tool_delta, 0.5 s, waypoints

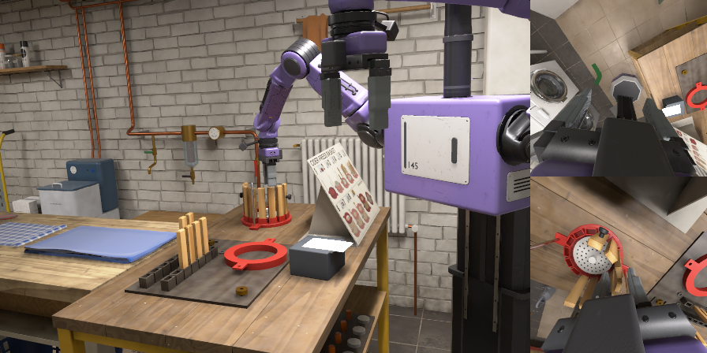R -2 333 1646, 0 100 -1, 29 -1 -96, 32. L 131 58 721, 0 100 0, -49 0 87, 94. Base. Camera 494, -1 19 98, 100 6 0

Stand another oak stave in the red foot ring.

R407548457500500473500 L500499500500500500500 B500500500
